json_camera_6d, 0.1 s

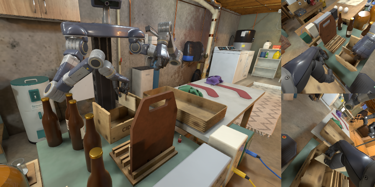R -104 5 769, 7 94 35, 77 -27 58, 1, tips 15 37 124, 24 52 125, 6 53 125, -10 43 55, -22 42 51. L 68 -136 762, -39 82 43, -24 -54 81, 26, tips 16 -19 107, 16 -76 108, 6 -43 74, -10 -41 66, -22 -39 59. Base. Camera 463, 3 -93 -36
{"right": {"position": [-0.104, 0.005, 0.769], "rotation": [-0.638, -0.228, 0.735, 0.767, -0.270, 0.582], "gripper": 0.001, "thumb": [0.015, 0.037, 0.124], "index": [0.024, 0.052, 0.125], "middle": [0.006, 0.053, 0.125], "ring": [-0.010, 0.043, 0.055], "little": [-0.022, 0.042, 0.051]}, "left": {"position": [0.068, -0.136, 0.762], "rotation": [-0.889, -0.212, -0.405, -0.239, -0.538, 0.808], "gripper": 0.026, "thumb": [0.016, -0.019, 0.107], "index": [0.016, -0.076, 0.108], "middle": [0.006, -0.043, 0.074], "ring": [-0.010, -0.041, 0.066], "little": [-0.022, -0.039, 0.059]}, "base": [0.000, 0.000, 0.000]}

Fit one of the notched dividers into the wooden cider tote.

{"right": {"position": [-0.104, 0.020, 0.776], "rotation": [-0.649, -0.224, 0.727, 0.759, -0.261, 0.597], "gripper": 0.000, "thumb": [0.017, 0.055, 0.116], "index": [0.022, 0.043, 0.121], "middle": [0.005, 0.044, 0.121], "ring": [-0.010, 0.044, 0.055], "little": [-0.022, 0.042, 0.051]}, "left": {"position": [0.083, -0.145, 0.770], "rotation": [-0.941, -0.221, -0.255, -0.126, -0.471, 0.873], "gripper": 0.026, "thumb": [0.016, -0.019, 0.107], "index": [0.016, -0.076, 0.108], "middle": [0.006, -0.043, 0.074], "ring": [-0.010, -0.041, 0.065], "little": [-0.021, -0.039, 0.059]}, "base": [0.000, 0.000, 0.000]}
